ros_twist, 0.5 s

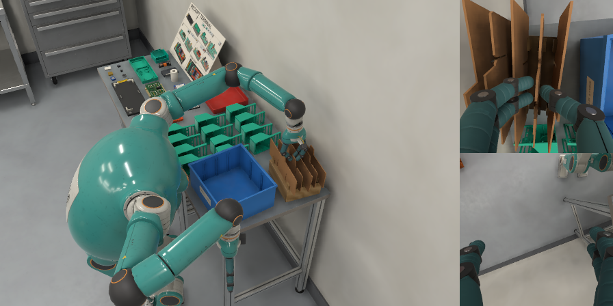R 299 -381 1042, -1 0 -100, 0 100 0, 126, tips 0 -75 146, 12 74 147, -12 74 147. L 585 119 958, 8 1 -100, -97 -25 -8, 7, tips 0 13 146, 12 -11 147, -12 -11 147. Base. Camera 243 -1112 2201, 6 71 -70, 100 -8 0

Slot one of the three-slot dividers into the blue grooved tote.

right_twist: {linear: {x: 0.000, y: 0.000, z: 0.000}, angular: {x: 0.00, y: 0.00, z: 0.00}}
right_gripper: {position: 0.126}
right_thumb: {thumb_x: 0.000, thumb_y: 0.000, thumb_z: 0.000}
right_index: {index_x: 0.000, index_y: 0.000, index_z: 0.000}
right_middle: {middle_x: 0.000, middle_y: 0.000, middle_z: 0.000}
left_twist: {linear: {x: 0.000, y: 0.000, z: 0.023}, angular: {x: 0.00, y: 0.00, z: 0.00}}
left_gripper: {position: 0.000}
left_thumb: {thumb_x: 0.000, thumb_y: -0.041, thumb_z: -0.024}
left_index: {index_x: 0.000, index_y: 0.031, index_z: -0.016}
left_middle: {middle_x: 0.000, middle_y: 0.031, middle_z: -0.016}
cmd_vel: {linear: {x: 0.000, y: 0.000}, angular: {z: 0.000}}
